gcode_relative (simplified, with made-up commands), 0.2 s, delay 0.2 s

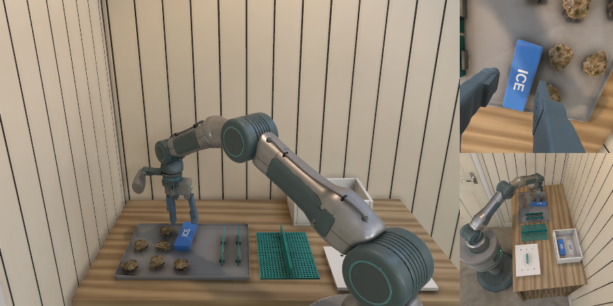R 370 649 86, 0 0 -100, -26 97 0, 55. Base. Camera -646 42 755, 87 35 -35, 37 -93 -2

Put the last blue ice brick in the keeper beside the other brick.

G91 G1 X0.3 Y0.5 Z-16.7
